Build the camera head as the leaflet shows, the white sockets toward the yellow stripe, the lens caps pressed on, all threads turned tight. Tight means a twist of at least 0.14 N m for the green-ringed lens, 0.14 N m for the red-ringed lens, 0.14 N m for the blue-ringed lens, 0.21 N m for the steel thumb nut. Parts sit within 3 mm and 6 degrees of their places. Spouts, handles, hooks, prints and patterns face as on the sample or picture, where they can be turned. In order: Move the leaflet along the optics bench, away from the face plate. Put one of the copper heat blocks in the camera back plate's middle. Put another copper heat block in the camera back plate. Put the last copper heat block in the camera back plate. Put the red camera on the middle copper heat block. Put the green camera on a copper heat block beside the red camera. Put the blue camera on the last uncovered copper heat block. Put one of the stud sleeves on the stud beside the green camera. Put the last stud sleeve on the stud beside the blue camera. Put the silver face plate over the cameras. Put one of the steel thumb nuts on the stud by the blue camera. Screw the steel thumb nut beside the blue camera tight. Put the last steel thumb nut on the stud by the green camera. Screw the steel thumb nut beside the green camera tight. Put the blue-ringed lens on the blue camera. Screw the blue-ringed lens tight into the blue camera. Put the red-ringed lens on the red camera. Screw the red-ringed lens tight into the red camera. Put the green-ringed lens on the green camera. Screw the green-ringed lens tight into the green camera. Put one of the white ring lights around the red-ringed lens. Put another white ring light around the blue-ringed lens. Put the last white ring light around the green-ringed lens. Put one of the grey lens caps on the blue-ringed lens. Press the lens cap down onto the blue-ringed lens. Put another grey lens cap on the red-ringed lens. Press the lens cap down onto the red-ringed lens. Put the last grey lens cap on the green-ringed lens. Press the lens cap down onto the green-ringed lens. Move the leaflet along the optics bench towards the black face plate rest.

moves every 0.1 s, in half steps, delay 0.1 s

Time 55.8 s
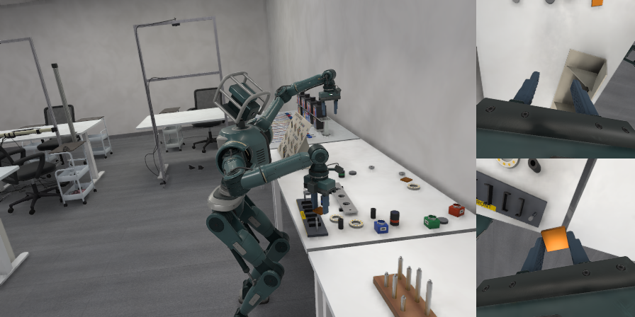C519 R557659524500600500558500419039e484625527 L616616723500600500400500491056e557587760

R498496525500486500500
R496496549500474500500
R494504564500466500500
R495514570500464500500
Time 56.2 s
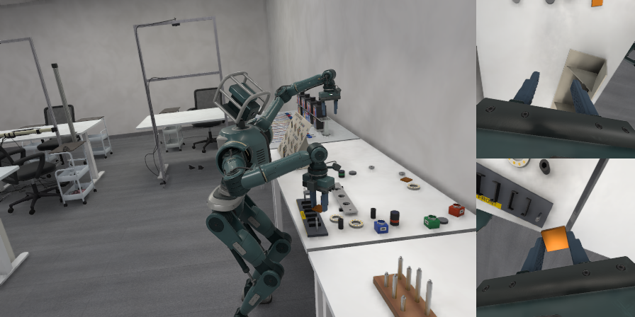C519 R557659529500600500566499425039e484625527 L616616723500600500400500491056e557587760

R496522572500462500500
R496526572500462500500
R494528572500462502500
R495528570500462502500
